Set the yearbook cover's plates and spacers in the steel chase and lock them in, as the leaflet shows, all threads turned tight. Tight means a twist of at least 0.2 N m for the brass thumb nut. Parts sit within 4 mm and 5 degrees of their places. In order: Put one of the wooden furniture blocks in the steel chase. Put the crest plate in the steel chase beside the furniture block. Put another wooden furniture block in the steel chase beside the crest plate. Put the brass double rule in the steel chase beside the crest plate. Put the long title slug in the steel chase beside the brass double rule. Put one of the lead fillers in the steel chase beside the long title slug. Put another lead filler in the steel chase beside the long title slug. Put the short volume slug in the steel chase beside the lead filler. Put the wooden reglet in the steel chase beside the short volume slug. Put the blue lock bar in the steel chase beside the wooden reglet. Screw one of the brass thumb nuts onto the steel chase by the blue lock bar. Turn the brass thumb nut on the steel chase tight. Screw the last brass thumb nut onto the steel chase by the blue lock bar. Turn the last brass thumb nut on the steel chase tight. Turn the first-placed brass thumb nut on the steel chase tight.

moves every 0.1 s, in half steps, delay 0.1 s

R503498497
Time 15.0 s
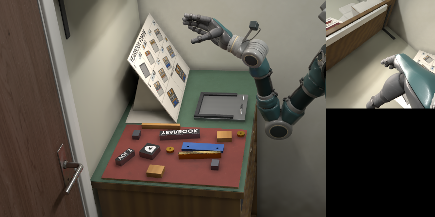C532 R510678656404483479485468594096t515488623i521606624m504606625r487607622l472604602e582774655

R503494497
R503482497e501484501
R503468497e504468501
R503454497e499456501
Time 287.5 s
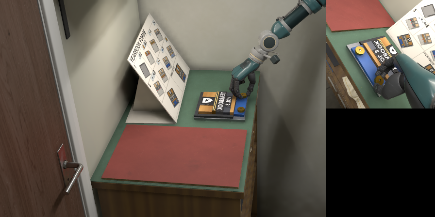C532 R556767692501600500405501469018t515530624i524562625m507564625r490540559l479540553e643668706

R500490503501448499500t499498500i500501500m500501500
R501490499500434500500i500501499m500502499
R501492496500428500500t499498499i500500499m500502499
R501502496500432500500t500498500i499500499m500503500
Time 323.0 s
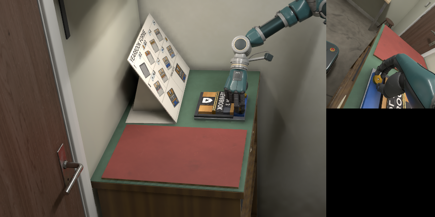C532 R550767669498600493472493404013t508533623i525561625m507561625r490543556l478542551e627683708

Rt519530487
hold
R503500497500506500500t521531486i495482493
R504500496500524500500
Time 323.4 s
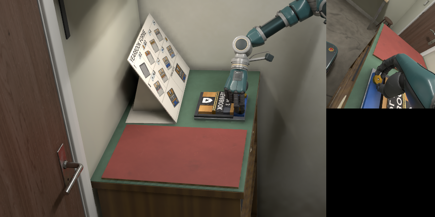C532 R550767669498600493471493405013t508533623i525561625m507561625r490543556l478542551e627682708

R506500497500538500500
R507500496499530499500
Rt519530486m499492496
Ri497479491m499498499
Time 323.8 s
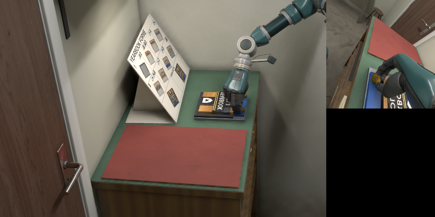C532 R549767670496600494453492412007t511535623i523563626m506550620r490543556l478542551e630679708

Ri497478491m500503502
Rt514523491i499483494m500502501
R512500490503500497500t505508498i500494498m500501500
R511498488508498494500t500499500i501500500m501500500
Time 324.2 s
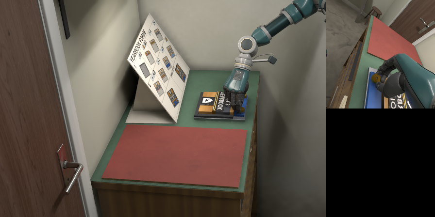C532 R549767670496600494453493412007t511535623i523564626m505551620r490543556l478542551e630679708

R511494488510490493500t501498500i499501500m500501500
R510492490508478494500t501498500i500501500m500502500
R510490490504454496500t501498500i500502500m500503500
R510488490503432497500t502494500i500504499m501509501r500499501l500499501
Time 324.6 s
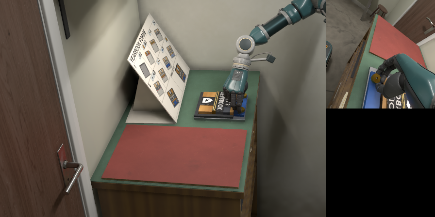C532 R549766670499600500463500407012t511532623i523567626m505552620r490543556l478542551e627682708

R510492490500420497500t503493501i500504499m501515504r500499502
R508498494500420500500m501516505r500498506l501498505
R500508500500432500500t502497501i501499500m500509503r500499504l501499503
R497512500500450500500l501499505
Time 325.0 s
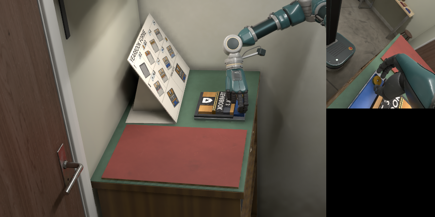C532 R551765669499600500518500402029t513525624i523572625m506568624r490541560l478540554e617691706

R499506499501472499500t501500500m500500501r500498503l500499504
Ri500499500r500498503l500499504
R503498497500498500500r500499503l500500502
hold
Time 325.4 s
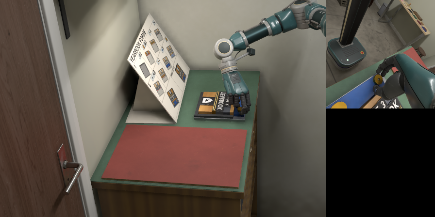C532 R550767669500600500535500406029t514525624i524569625m506569625r490539564l478539559e614693706

R501500499r500501501
Rt501503500i500497500m500497500r500501502
R501500499496502499500t501505500i500495500m500495500
R500498500491502497500i500495500m500494500
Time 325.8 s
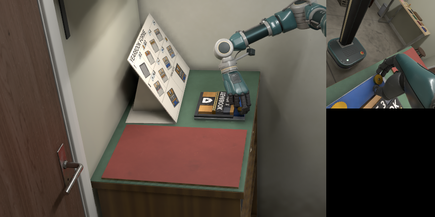C532 R550767669500600500535500406026t515526624i524567625m506567626r490540566l479539559e614693706

R503500500494504497500t500505500i500495500m500494500
Rt500504500i500499500m500497500
R503502500496506499500t500502500m500500499
R501502501493508499500t501511497i499493498m500493497r500500499l500500499
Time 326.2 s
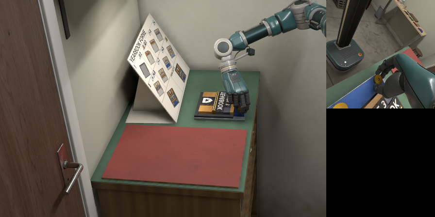C532 R550766669501600496533496406020t515529625i524565626m506563626r490540566l479539559e614694706

R503502500496506499500t502522492i498487496m499487494r500500497l501500497
Rt504530487i497482493m499483492
R501502499i497483494r500500497l501501497
Ri497482494r500500497
